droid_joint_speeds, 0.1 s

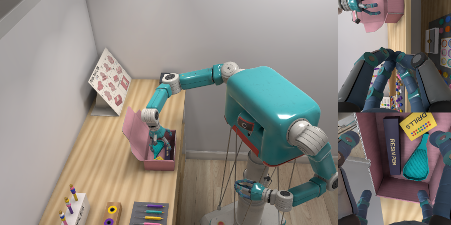R joints 66 44 -58 84 86 -102 123, 471 -227 975, -22 -2 -97, 30 -95 -5, 112, tips 0 -63 123, 63 0 123, 0 63 123, -63 0 123. L joints -32 8 5 136 84 -69 -20, 265 174 963, 52 -84 -19, -71 -29 -64, 0, tips 0 6 123, 9 0 124, 0 -5 123, -9 0 123. Torso joints 514. Base. Camera 875 929 2196, -28 -71 -64, -91 41 -5

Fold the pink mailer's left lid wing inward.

[0.00, -0.02, 0.00, 0.03, 0.00, 0.00, 0.06, 0.11, 0.000, 0.000, 0.000, 0.000, 0.000, 0.000, 0.000, 0.000, 0.000, 0.000, 0.000, 0.000, 0.04, 0.00, -0.04, -0.01, -0.04, 0.00, 0.03, 1.00, 0.000, 0.000, 0.000, 0.000, 0.000, 0.000, 0.000, 0.000, 0.000, 0.000, 0.000, 0.000, 0.000, 0.012, 0.005, -0.08]
